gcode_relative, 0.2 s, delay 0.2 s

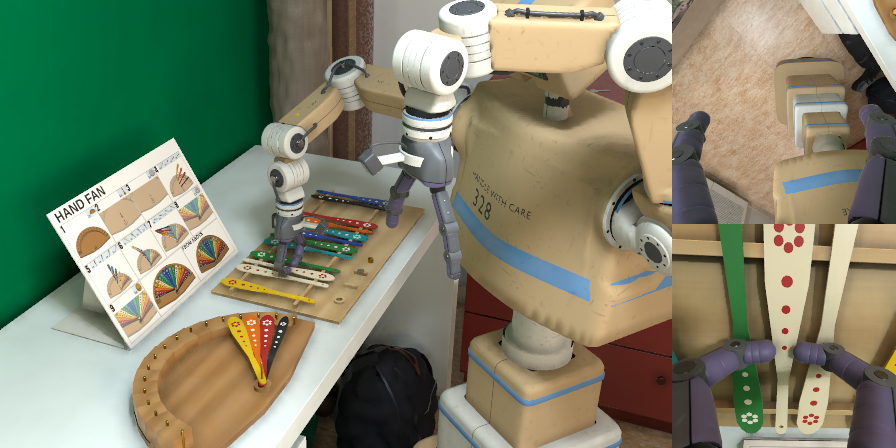R 271 -511 740, 1 0 -100, 77 64 1, 13, tips 0 -14 129, 0 15 130. L 373 168 1168, 0 0 -100, 0 -100 0, 126, tips 0 75 146, 0 -74 147. Base. Camera 887 960 1678, -39 -80 -46, -90 44 0

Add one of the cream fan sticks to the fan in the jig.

T1 G91 G1 X8.9 Y10.4 Z14.5 A0.2 B0.0 C6.3 S0.0
